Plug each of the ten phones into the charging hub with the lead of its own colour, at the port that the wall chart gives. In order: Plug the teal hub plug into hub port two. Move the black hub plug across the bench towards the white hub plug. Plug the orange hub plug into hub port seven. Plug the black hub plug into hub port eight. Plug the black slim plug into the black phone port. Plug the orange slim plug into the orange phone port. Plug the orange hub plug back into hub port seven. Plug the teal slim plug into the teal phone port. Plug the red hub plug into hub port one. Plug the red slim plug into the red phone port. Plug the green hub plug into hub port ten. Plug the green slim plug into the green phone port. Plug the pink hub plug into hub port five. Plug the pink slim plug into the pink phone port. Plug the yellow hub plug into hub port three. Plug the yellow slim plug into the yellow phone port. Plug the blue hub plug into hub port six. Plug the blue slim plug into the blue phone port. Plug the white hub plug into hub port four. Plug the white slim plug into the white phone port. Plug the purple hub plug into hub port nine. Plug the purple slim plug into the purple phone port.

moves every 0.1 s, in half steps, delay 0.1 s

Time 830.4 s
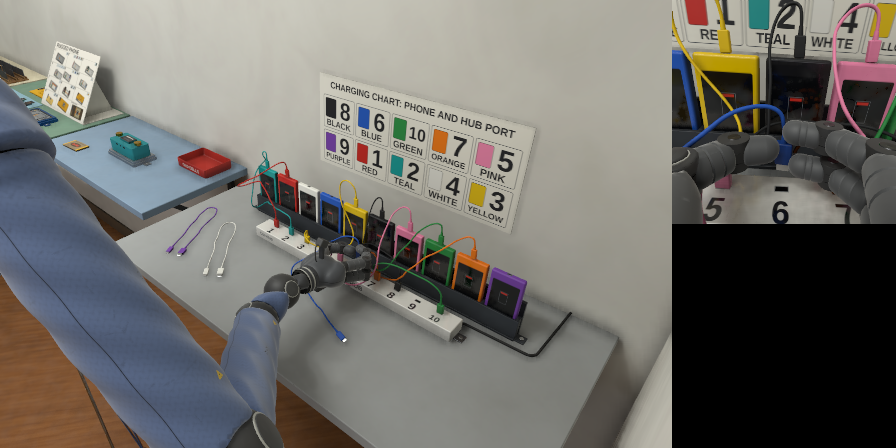C533 R518685499564515575576500435005t500484659i515508661m485515661e474636332

hold
hold
hold
hold
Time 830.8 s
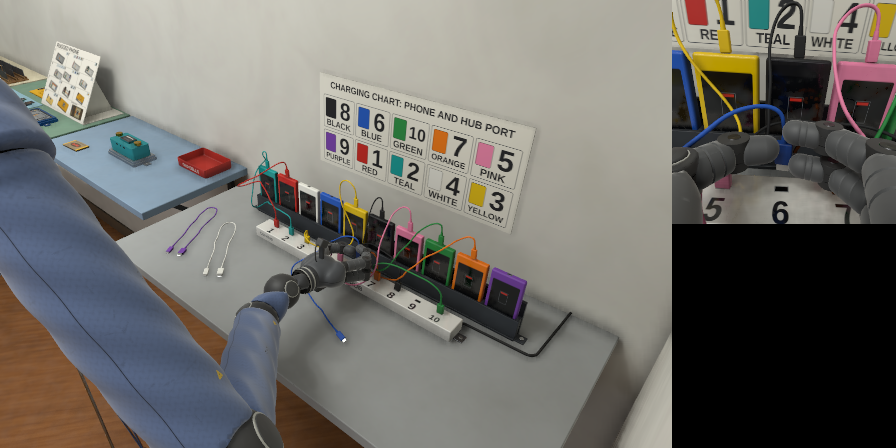C533 R518685499564515575576500435005t500484659i515508661m485515661e474636332

hold
hold
R497500498500498500500
R496504495502492501500
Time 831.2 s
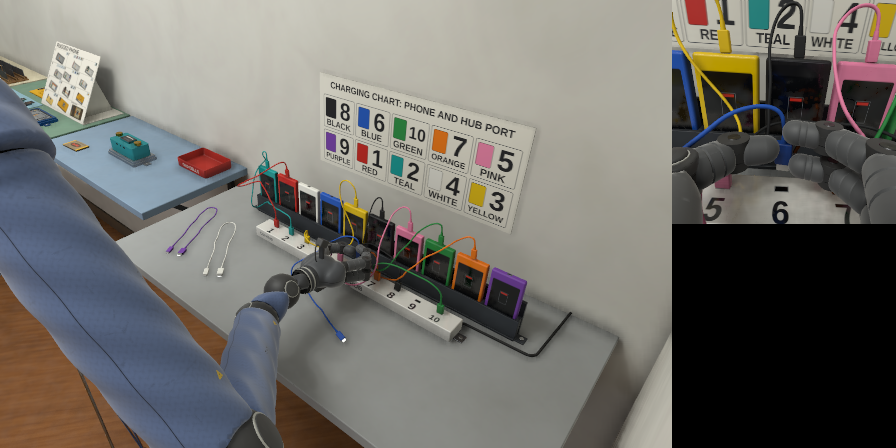C533 R518685499564515575576500435005t500484659i515508661m485515661e474636332

R496506495501488503500
R497508494501488503500
R497508494499490502500
R495508497500492500500
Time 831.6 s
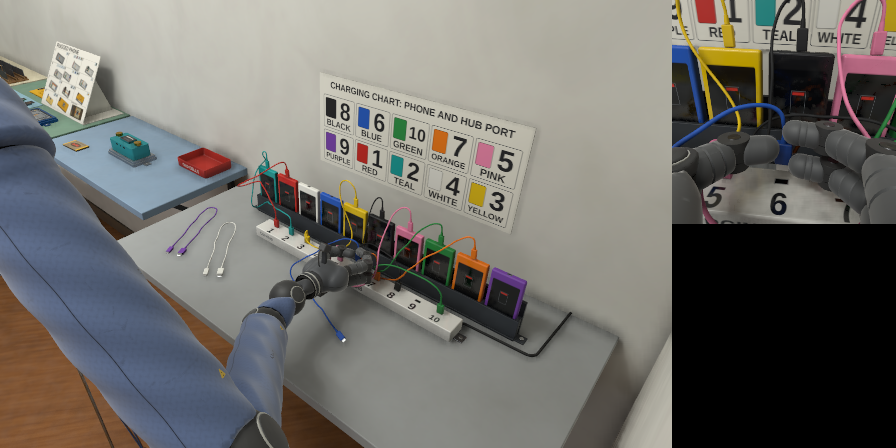C533 R518687498559515580580502441005t500484659i515508661m485515661e476632329

R497506498500494500500
R497508498
R498506499500498500500
R499506502
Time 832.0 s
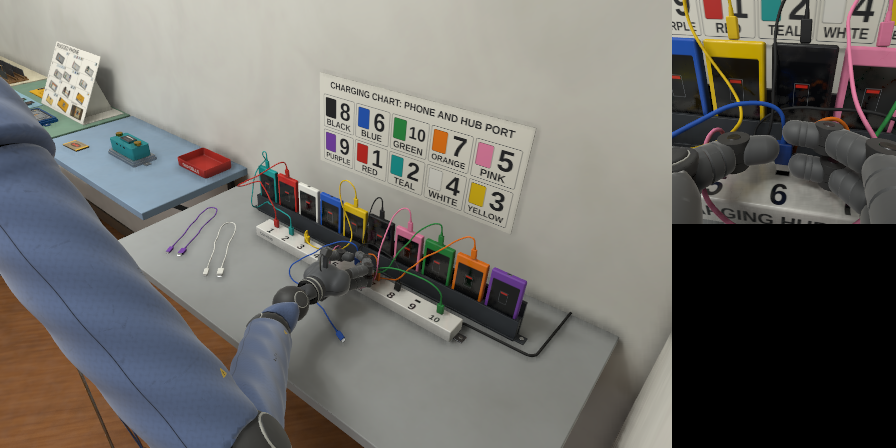C533 R517689497556515582582502444005t500484659i515508661m485515661e477631328

R499502502
R499502502
R499500502
hold
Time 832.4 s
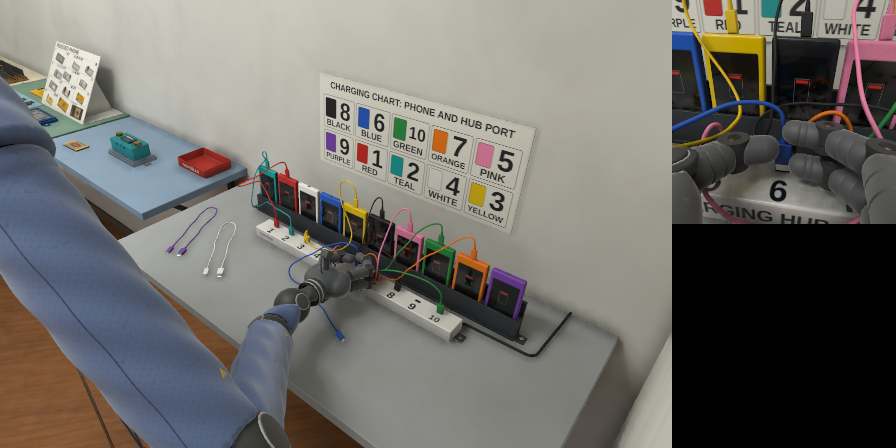C533 R518690498555515582583502444005t500484659i515508661m485515661e476631329

R499498502
hold
R499498502
hold
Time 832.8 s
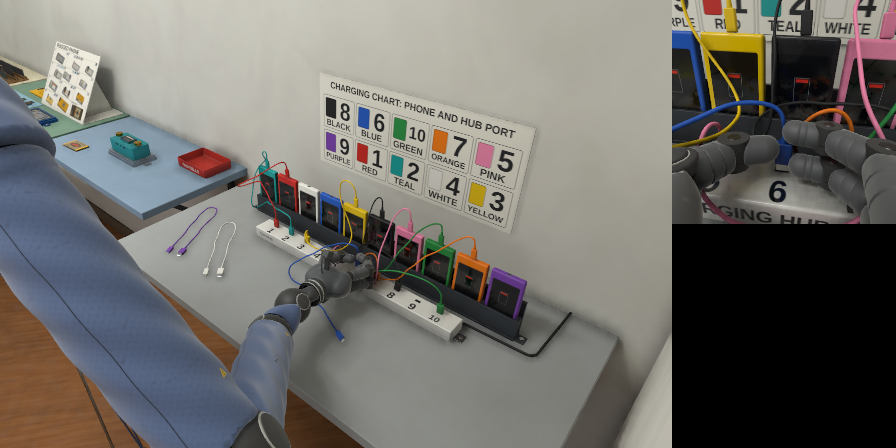C533 R518691498555515582583502444005t500484659i515508661m485515661e476631329

R496500503
R496500503
hold
R499498502
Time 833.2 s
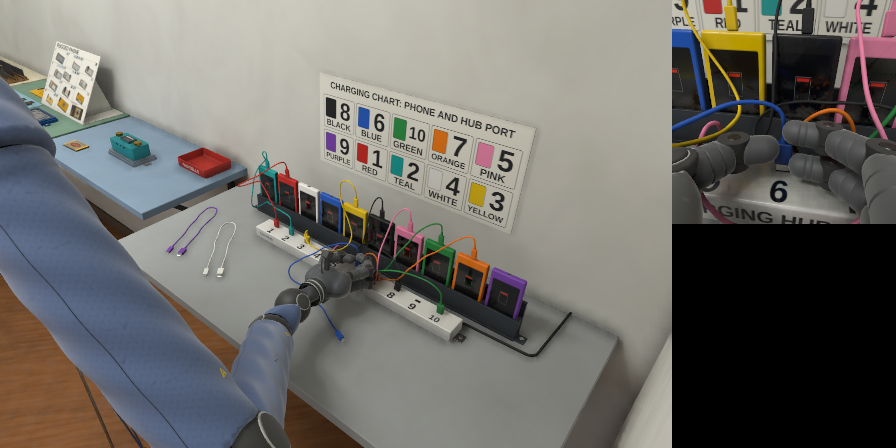C533 R518691498555515582583502444005t500484659i515508661m485515660e476632329

R499500502
R497496501
R497496501
hold
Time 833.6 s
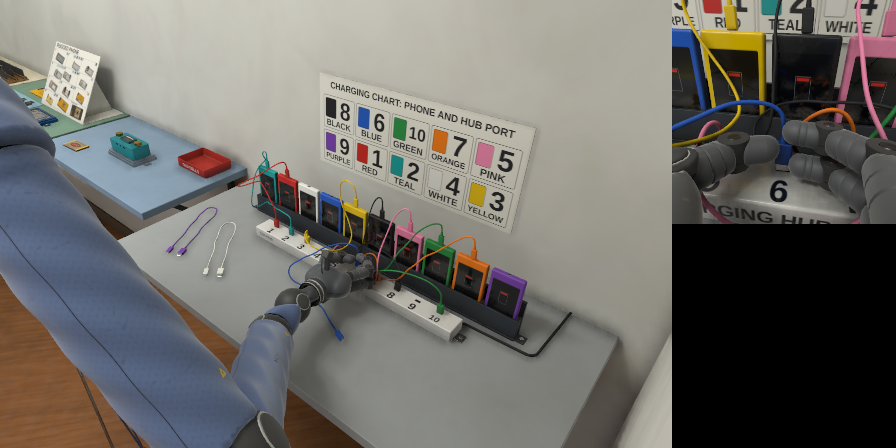C533 R518691498555515582583502444005t500484659i515508662m485515660e476632329

hold
hold
hold
hold
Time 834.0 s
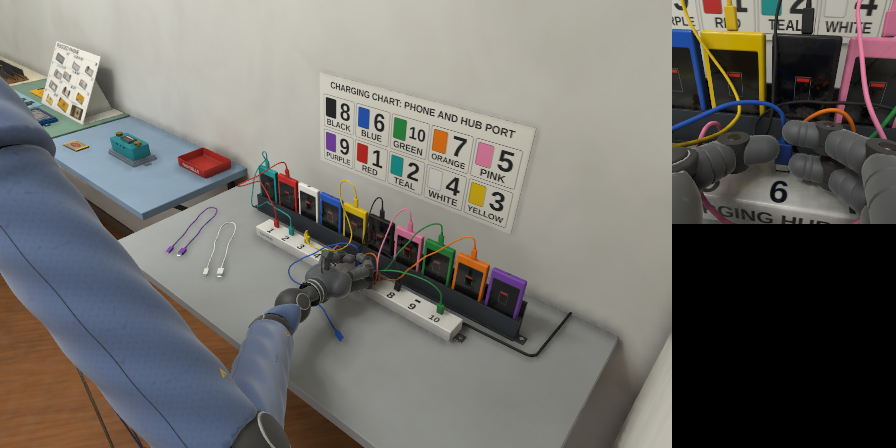C533 R518691498555515582583502444005t500484659i515508662m485515660e476632329

hold
hold
hold
hold
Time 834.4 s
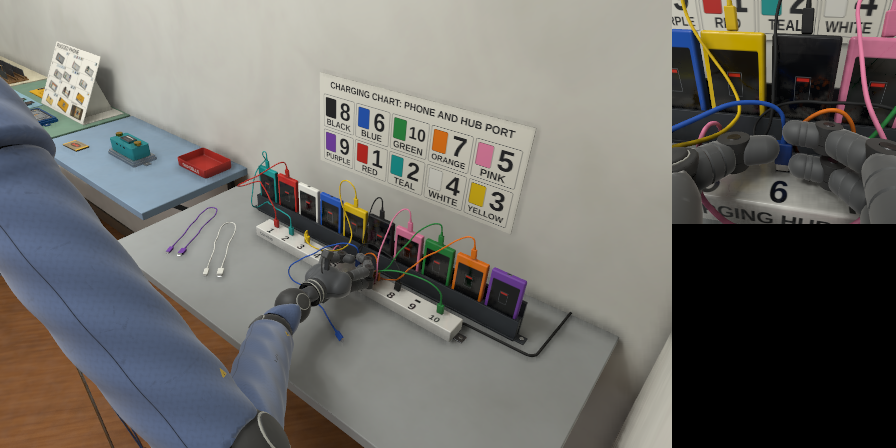C533 R518691498555515582583502444005t500484659i515508662m485515660e476632329

hold
hold
hold
R499500502t500516490i500485491m500485493
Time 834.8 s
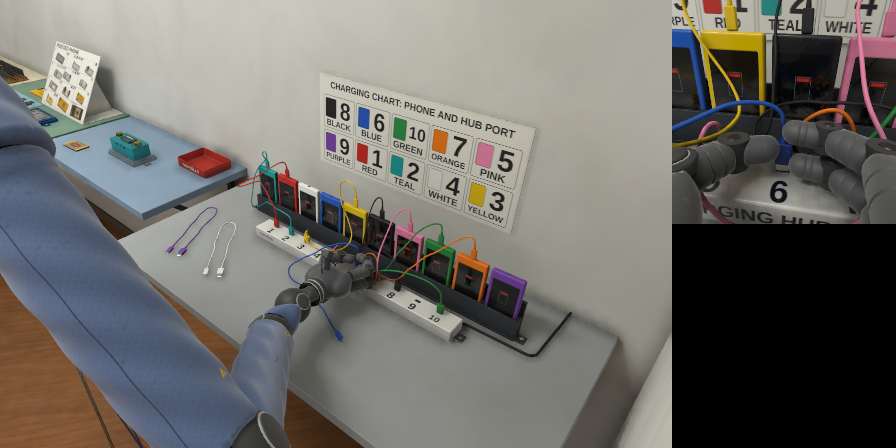C533 R518691498555515582583502444005t500484659i515508662m485515660e476632329

R499508502t500522485i500481487m500481489
R499514502m500480489
R498520499i500480486
R497522501498500499500
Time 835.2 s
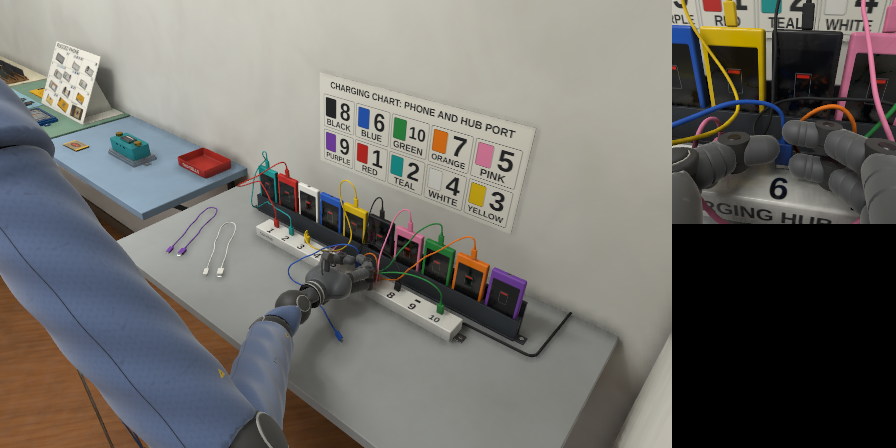C533 R518692498555515582583502444004t500484659i515508662m485515660e476632330

R498518503494500499500
R497516505491500500500
R495518504488500498500
R495518504488500498500
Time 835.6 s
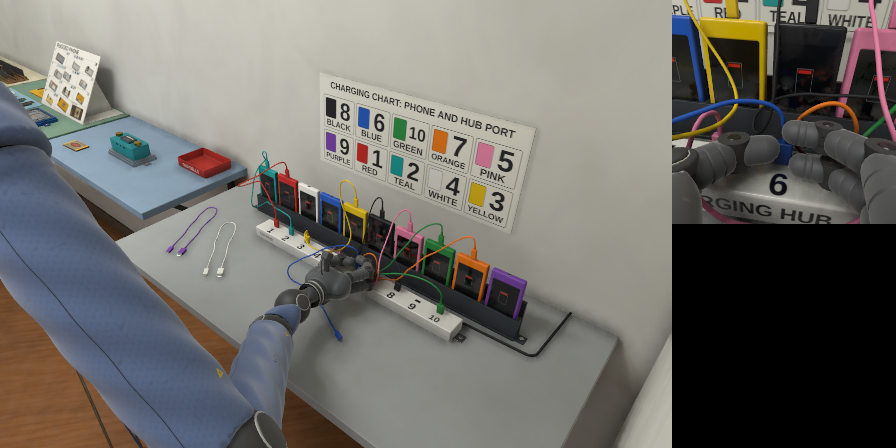C533 R518693498556518581583499444004t500485659i515508662m485515661e476632330

R495520502
R494520499
hold
hold
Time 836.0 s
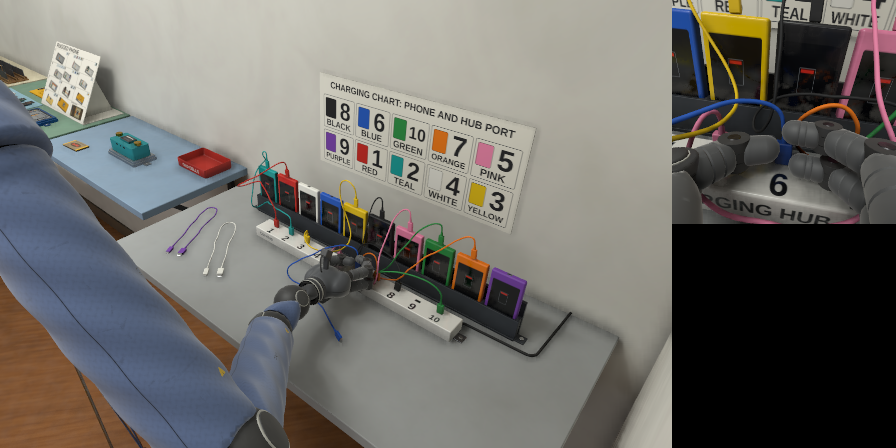C533 R518693499556520580582496443004t500485659i515508662m485515661e476632330

hold
R494510499t500522485
R494502499t500516489i500487490m500485492
R496500500t500504496i500501496m500496497
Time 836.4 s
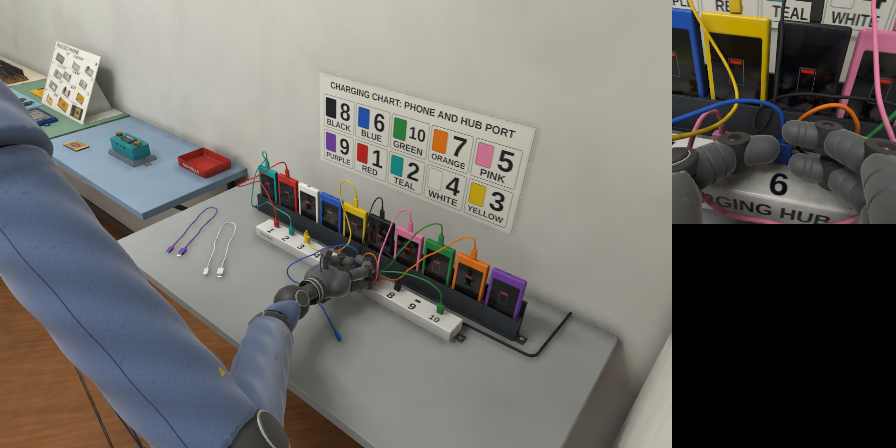C533 R518693499556520580582496444004t500485659i515508662m485515661e476632330

Rt500495500i500511498m500503499
Rt500494500i500512498m500505499
Rt500493501i500511500
Rt500497500i500505500m500505500
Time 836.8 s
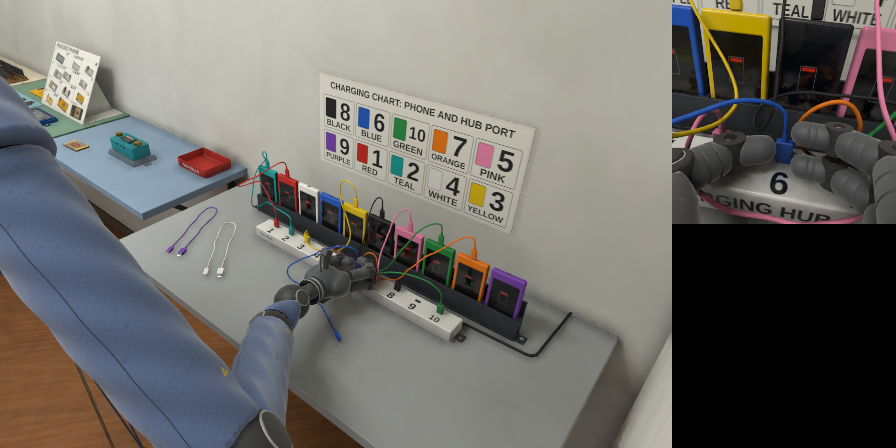C533 R518693499556521580583496444014t500480659i515517659m485518660e477632330

Ri500501501
hold
hold
Rm500500501
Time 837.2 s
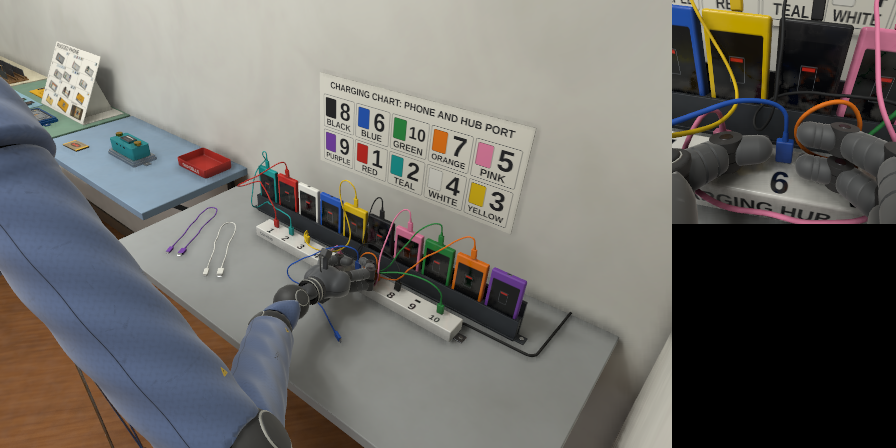C533 R518693498556521580583496444019t500479658i515520660m485521660e476632330

hold
Rt500501501
hold
Rm500499500
